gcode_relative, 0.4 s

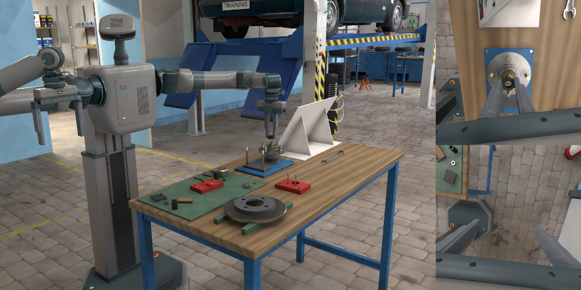R 325 -455 298, 0 0 -100, 0 -100 0, 128. L 522 480 137, 0 0 -100, 99 15 0, 26. Base. Camera 1610 -1095 621, -65 71 -27, 75 67 -3

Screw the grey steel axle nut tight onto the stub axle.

T1 G91 G1 X0.3 Y0.2 Z-0.1
T2 G91 G1 X0.5 Y0.3 Z-0.7 A-0.3 B-0.3 C0.4 S16.6
